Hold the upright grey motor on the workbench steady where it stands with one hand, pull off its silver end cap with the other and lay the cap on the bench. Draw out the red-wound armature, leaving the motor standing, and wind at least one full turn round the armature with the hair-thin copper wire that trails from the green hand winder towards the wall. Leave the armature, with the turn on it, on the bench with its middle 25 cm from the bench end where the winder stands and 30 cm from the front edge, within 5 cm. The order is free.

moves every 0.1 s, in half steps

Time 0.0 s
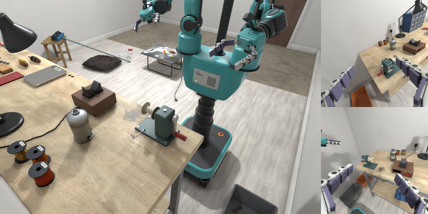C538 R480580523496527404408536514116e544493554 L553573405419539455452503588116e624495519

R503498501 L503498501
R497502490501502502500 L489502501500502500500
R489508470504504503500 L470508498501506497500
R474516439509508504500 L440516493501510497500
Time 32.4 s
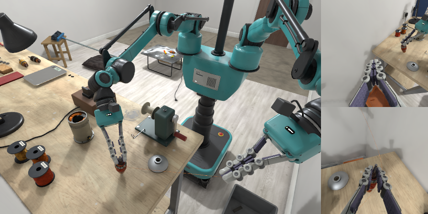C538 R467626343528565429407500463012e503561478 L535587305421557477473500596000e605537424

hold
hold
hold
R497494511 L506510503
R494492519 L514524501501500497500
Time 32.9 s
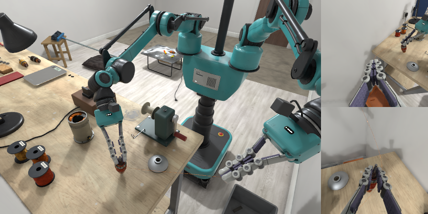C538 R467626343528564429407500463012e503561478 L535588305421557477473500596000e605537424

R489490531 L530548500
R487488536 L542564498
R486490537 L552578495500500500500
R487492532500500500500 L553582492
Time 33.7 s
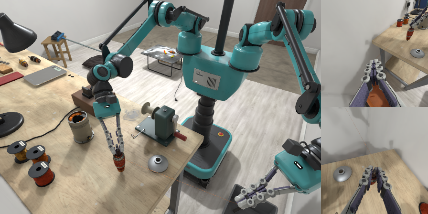C538 R464625351528564429407500463012e502552482 L549612301421557478473500596000e611547418

L531554486
L527546488
L519536492
L513526495
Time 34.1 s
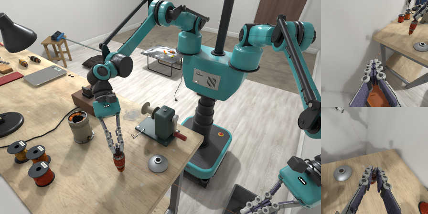C538 R464625352528564429407500463012e502552482 L554621299421557478473500596000e613555415

hold
hold
hold
hold
hold
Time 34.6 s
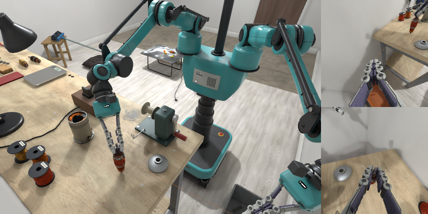C538 R464625352528564429407500463012e502552482 L554623298421557478473500596000e613557415

R496496514 L503490514499502498500
R491496525497502499500 L507484526
R487498534495502498500 L508478536500502496500
R485500540494502497500 L509474543500502496500
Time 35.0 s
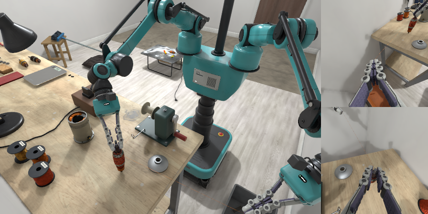C538 R463625355528562427407500464012e501549484 L556621302422559478473500596000e613552416

R484504542494502497500 L509474547502504495500
R483506545495502498500 L509474552502504495500
R483512550495504498500 L514474560502506495500
R483518552494504497500 L518474572502506495500
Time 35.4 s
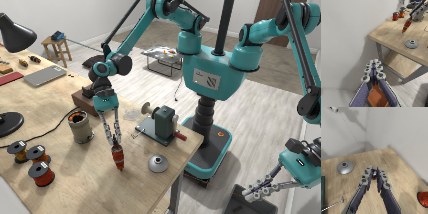C538 R460626363528559424406500465013e499545487 L557618310423561481476500597000e614542421

R482524555492502498500 L520476584502506492500
R482532555491502496500 L521480595502506492500
R481538553491500496500 L520486605502506492500
R483544550491500496500 L520494614502506492500
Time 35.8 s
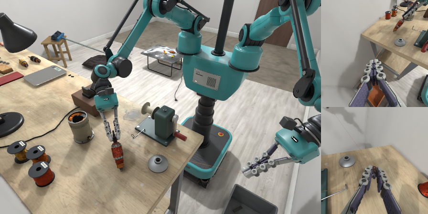C538 R457632372528554421406500466013e496544490 L561615326425564483479500598000e615528429

R484546547489500497500 L516500620502506492500
R486546542489500497500 L512506625502508492500
R486546537492500498500 L506510622502508492500
R488546529494500497500 L500514615502508492500
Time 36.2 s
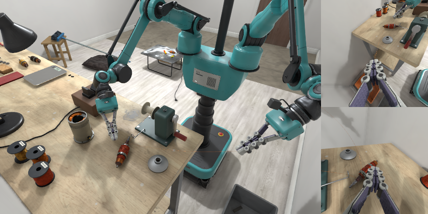C538 R455640378529548418406500466000e492549491 L563617346428568486482501598000e615517438

R493536522 L497512588
R496520514497500499500 L496506552
hold
R501498502 L501498506
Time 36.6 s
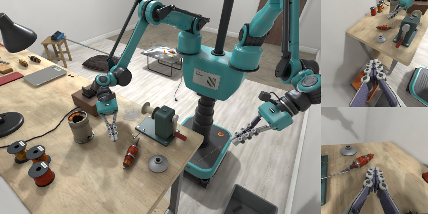C538 R454644380529547417406500467000e490553491 L563618355429569488484500599000e615513443

hold
L501496502
L499496503
hold
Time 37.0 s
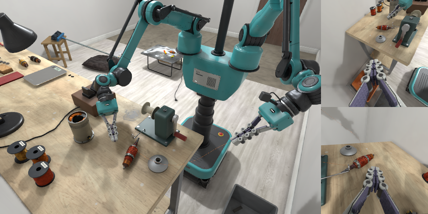C538 R454644380529547417406500466000e490553491 L563618355429569488484500599000e615513443

hold
R505492502504506500510
R512486501509512500520
R521480498518522500500
R527474495523528501533
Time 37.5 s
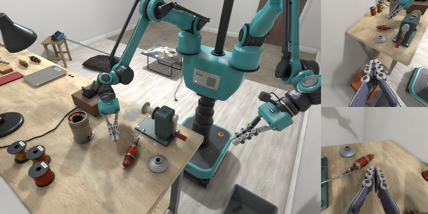C538 R455643380525551417404501472010e492548491 L563618355429569488484500599000e615513443

R533470494528534501500
R535470493530536502511
R537472494530536502500
R539476493528536501508
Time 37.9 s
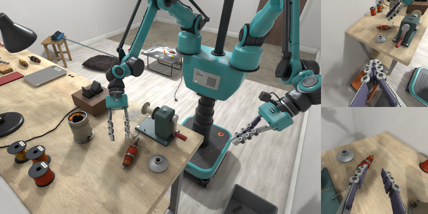C538 R461639378509564424400504492044e502536491 L563618355429569488484500599000e615513443

R541482492528534501500
R544488493528534501505
R547494491530536500500
R548498493528536501503
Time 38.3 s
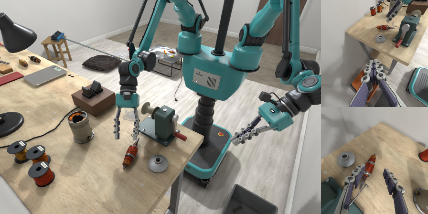C538 R468637377495576435401503512057e512529490 L563618354429569488484500599000e615513443

R542498494525530500500
R532498497519524501500
R520498499512514501500
R509498500
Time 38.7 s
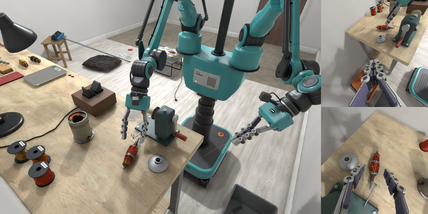C538 R474638375485583447404500528060e519528487 L563618354429569488484500599000e615513443

hold
hold
hold
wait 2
R498496505
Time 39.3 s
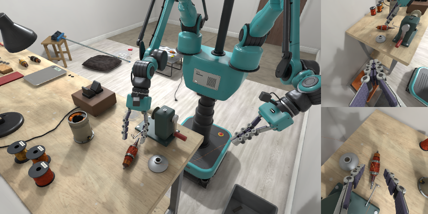C538 R475638375485584448404500528060e519528487 L563618354429569488484500599000e615513443

R497496506
hold
hold
hold
R499510498
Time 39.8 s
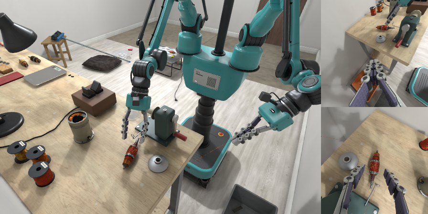C538 R474638375485584448404500528060e519528487 L563618354429569488484500599000e615513443

R497526495500500500497
R493546488
R492558484
R492556481
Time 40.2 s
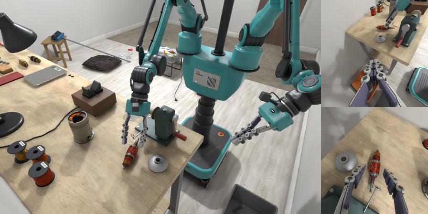C538 R474644373485584448404500528057e517533484 L563618354429569488484500599000e615513443

R492546481
R494532485
R495520491
R498510496
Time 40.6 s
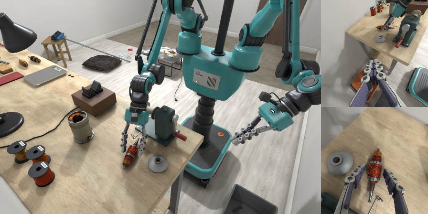C538 R472651370485584448404500528057e516540481 L563618354429569488484500599000e615513443

hold
hold
hold
R499496503500500500470
hold
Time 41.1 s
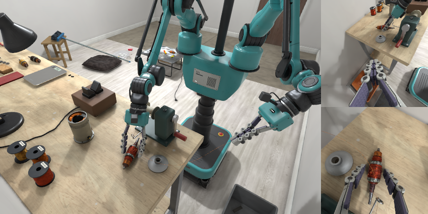C538 R472652370485584448404500528057e516541480 L563618354429569488484500599000e615513443

hold
hold
hold
hold
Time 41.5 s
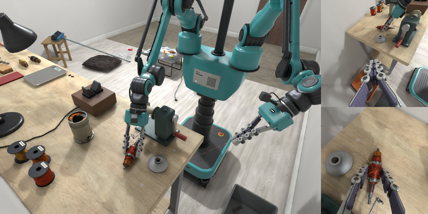C538 R472652370485584448404500528038e516541480 L563618354429569488484500599000e615513443

hold
hold
hold
hold
R495494498498500501500 L496506505
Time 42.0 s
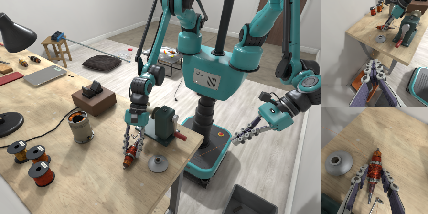C538 R472652370485584448404500528038e516541480 L563618354429569488484500599000e615513443

R486492496495500503500 L492520506499500503500
R474490493492500502500 L487538509
R462488497490500503500 L483552511498500505500
R454486507 L480560513
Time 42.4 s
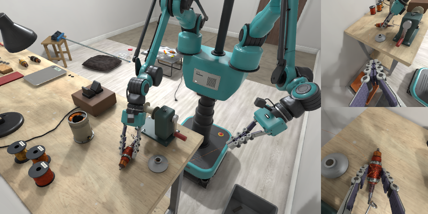C538 R468652369484582445404500528038e515541480 L561625355427567488484500599000e614516440

R448490517 L478562514498502505500
R448492521500500500500 L478562514498502505500
R454498520504500498500 L481562515498502505500
R469500514505502497500 L484554513
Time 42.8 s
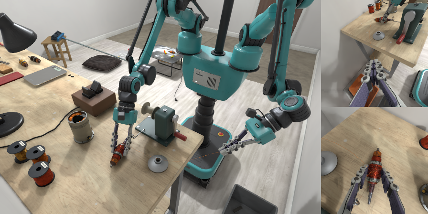C538 R460651371484582445404500528038e511542482 L557637357425565488484501599000e612523433

R487502509506500499500 L488540511501500502500
R498500505504500500500 L492522506501500502500
hold
hold
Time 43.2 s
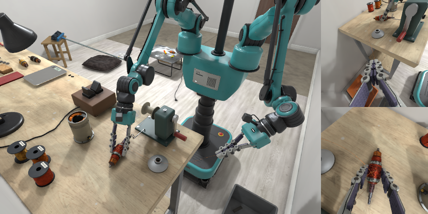C538 R459652372484584448404500528038e510543482 L556641358424564488484500599000e612527430

R499496503
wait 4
L501496502
hold
hold
R499498503500500500518 L501496502
hold
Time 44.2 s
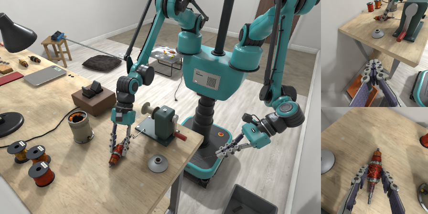C538 R459652372485584448404500528038e510543482 L556641358424564488485500599000e612527430

hold
hold
hold
hold
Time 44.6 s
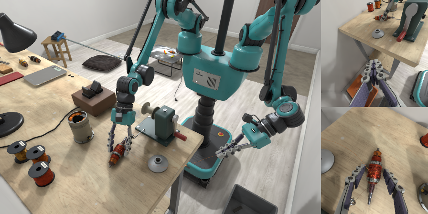C538 R459652372485584448404500528056e510544482 L556641358424564488485500599000e612527430

hold
hold
R501490506
R504480512
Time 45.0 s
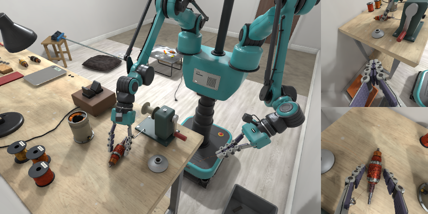C538 R459652372485584448404500528056e510543482 L556641358424564488485500599000e612527430

R505466522
R508450532
R507436539497500499503 L499496503500500500530
R506424542496500500503
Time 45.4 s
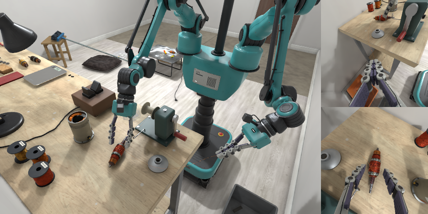C538 R460644377485583447404500528056e511536485 L556641358424564488485500599000e612527430

R500414543490500503503
R495404541484500504503
R488396541480500506500 L507488505
R485390540476500506500 L522474507
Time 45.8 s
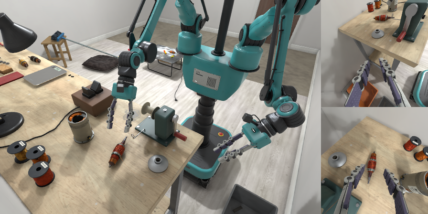C538 R459629383483578440404500528059e514524494 L556641358424564488485500599030e612527430

R483398536479500507500 L541454510
R486414530480500506500 L561434513
R491440521487500505500 L567428514
R493466513 L560434511
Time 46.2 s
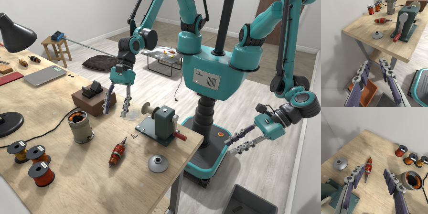C538 R457615388480571433404500528059e516515503 L566631360424564488485500599030e616521435

L543452509
hold
hold
hold
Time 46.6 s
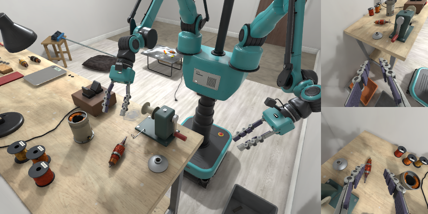C538 R457615388480571432404500528059e516514504 L570627360424564488485500599030e619517439

hold
hold
hold
hold
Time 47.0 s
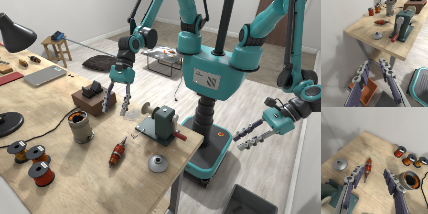C538 R457615388480571432404500528059e516514504 L570627360424564488485500599030e619517439

hold
hold
hold
hold
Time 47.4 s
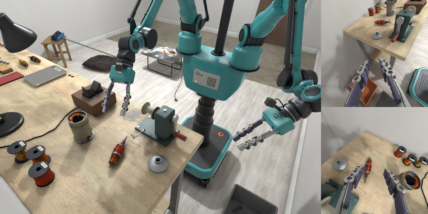C538 R457615388480571432404500528059e516514504 L570627360424564488485500599030e619517439

done
